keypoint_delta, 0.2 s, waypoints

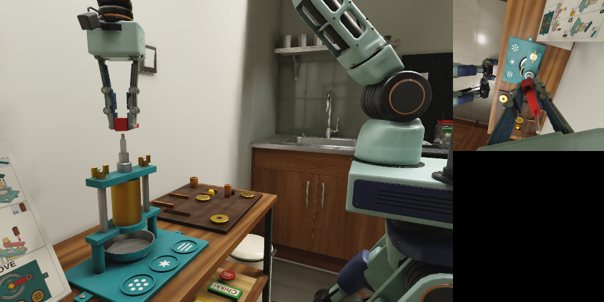R -213 32 564, 2 100 -1, -100 2 -7, 23. Base. Camera 339, 0 17 99, 100 -1 0

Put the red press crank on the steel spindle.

R501503499472500501519498504 B500500500
